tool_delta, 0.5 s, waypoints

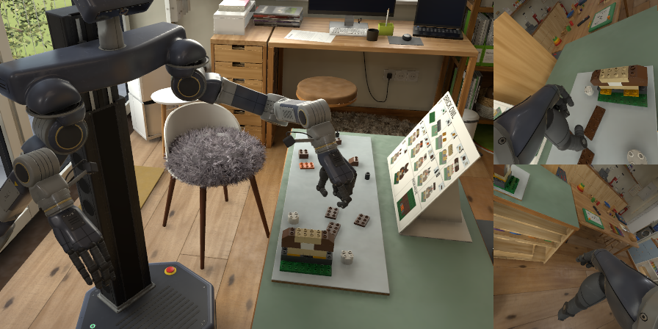R -333 706 763, 0 100 0, 76 0 -64, 96, tips 15 -12 123, 21 106 124, 4 106 125, -13 107 122, -28 104 102. L 222 727 1017, 0 100 0, -54 1 84, 26, tips 16 -18 107, 16 -75 108, 6 -43 74, -10 -40 66, -21 -39 60. Base. Camera 1601, 0 51 86, 100 0 0

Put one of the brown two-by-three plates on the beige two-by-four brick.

R500500500500500500500 L437563564499500429498t500498500i500501500m500500501r500500500l500500500 B500500500
